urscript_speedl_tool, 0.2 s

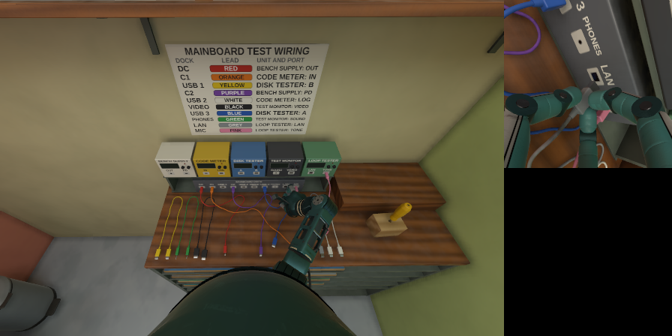R 161 737 473, -6 58 81, 80 -46 39, 10, tips 0 -16 152, 8 5 149, -13 8 153. Base. Head 0 50. Camera 807, 0 77 64, 100 0 0

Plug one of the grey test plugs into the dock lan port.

speedl(in_tool([0.009, -0.018, 0.037, -0.09, -0.28, 0.39]), a=5)
rq_move(255)
set_thumb([0.000, -0.010, 0.005])
set_index([0.012, 0.003, 0.002])
set_middle([-0.009, 0.010, 0.005])
set_base([0.000, 0.000, 0.00])
set_head([0.00, 0.00])
